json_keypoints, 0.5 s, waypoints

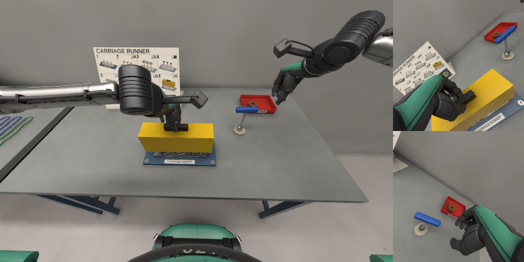R 526 -267 1019, 0 1 -100, 99 -15 0, 30, tips 15 25 125, 20 70 126, 4 69 125, -13 70 121, -28 71 109. L 430 78 972, 1 -3 -100, -100 6 -2, 11, tips 16 -32 125, 21 -58 126, 4 -58 126, -13 -57 122, -28 -55 109. Base. Camera 139 2 1286, 65 2 -76, 2 -100 0
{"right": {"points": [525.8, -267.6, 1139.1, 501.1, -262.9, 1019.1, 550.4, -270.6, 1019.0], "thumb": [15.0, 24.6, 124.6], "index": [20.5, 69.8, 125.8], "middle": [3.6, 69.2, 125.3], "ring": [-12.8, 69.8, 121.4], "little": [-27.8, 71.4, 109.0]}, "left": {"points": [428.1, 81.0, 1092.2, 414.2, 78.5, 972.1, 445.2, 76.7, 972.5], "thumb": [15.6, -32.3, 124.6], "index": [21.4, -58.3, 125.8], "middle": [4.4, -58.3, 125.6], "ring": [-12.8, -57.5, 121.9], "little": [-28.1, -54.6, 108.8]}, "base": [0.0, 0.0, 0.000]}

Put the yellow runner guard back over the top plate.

{"right": {"points": [525.5, -267.5, 1139.1, 500.7, -262.7, 1019.1, 550.4, -270.5, 1019.1], "thumb": [14.9, 24.7, 124.6], "ring": [-12.8, 69.7, 121.3], "little": [-27.8, 71.5, 109.0]}, "left": {"points": [426.6, 80.7, 1053.7, 418.7, 77.8, 933.5, 438.6, 76.7, 933.9], "thumb": [14.9, -49.4, 119.1], "index": [20.2, -48.2, 122.5], "middle": [4.6, -54.3, 124.0], "ring": [-12.1, -55.6, 121.4], "little": [-27.9, -55.3, 108.8]}}
